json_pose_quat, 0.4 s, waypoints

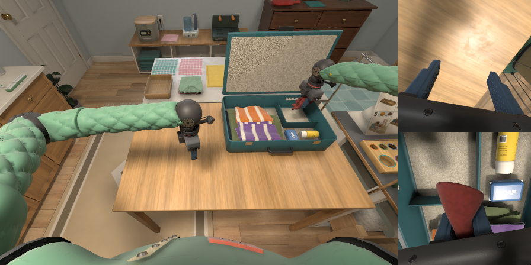R 822 -574 969, 0 0 -100, -98 -20 0, 20. L 510 14 1022, 0 0 -100, -96 -27 0, 71. Base. Head 0 52. Camera 128 -27 1622, 61 1 -79, 0 -100 -2
{"right": {"position": [0.822, -0.574, 0.969], "rotation": [0.002, 0.773, -0.634, -0.001], "gripper": 0.020}, "left": {"position": [0.510, 0.014, 1.022], "rotation": [0.002, -0.796, 0.605, 0.002], "gripper": 0.071}, "base": [0.000, 0.000, 0.000], "head": [-0.001, 0.908]}

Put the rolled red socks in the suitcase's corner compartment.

{"right": {"position": [0.867, -0.611, 0.934], "rotation": [0.003, 0.709, -0.705, 0.003], "gripper": 0.019}, "left": {"position": [0.510, 0.014, 1.021]}}
